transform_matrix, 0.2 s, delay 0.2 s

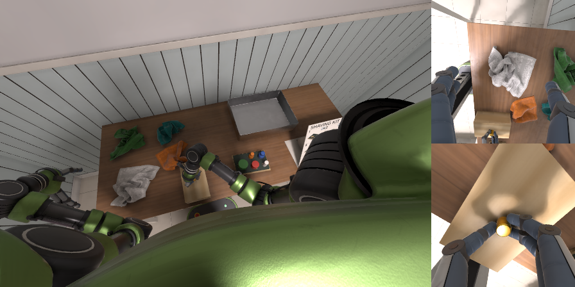R 305 37 95, 0 0 -100, 64 -77 0, 13, tips 0 -17 145, 12 14 147, -12 12 146. L 369 489 289, 0 0 -100, 100 -8 0, 126, tips 0 75 145, 12 -74 147, -12 -74 147. Base. Camera 91 -17 935, 41 -13 -90, -31 -95 0
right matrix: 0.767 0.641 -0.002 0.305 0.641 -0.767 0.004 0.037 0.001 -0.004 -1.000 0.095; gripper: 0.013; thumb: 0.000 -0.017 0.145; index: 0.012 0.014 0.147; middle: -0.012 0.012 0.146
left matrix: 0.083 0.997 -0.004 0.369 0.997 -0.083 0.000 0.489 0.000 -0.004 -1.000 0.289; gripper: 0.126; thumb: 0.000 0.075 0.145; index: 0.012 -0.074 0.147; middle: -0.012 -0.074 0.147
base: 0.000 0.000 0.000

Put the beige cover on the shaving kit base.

right matrix: 0.767 0.642 -0.002 0.306 0.642 -0.767 0.004 0.037 0.001 -0.004 -1.000 0.106; gripper: 0.000; thumb: 0.000 0.005 0.135; index: 0.012 -0.005 0.139; middle: -0.012 -0.004 0.140
left matrix: 0.083 0.997 -0.003 0.369 0.997 -0.083 0.000 0.489 0.000 -0.003 -1.000 0.289
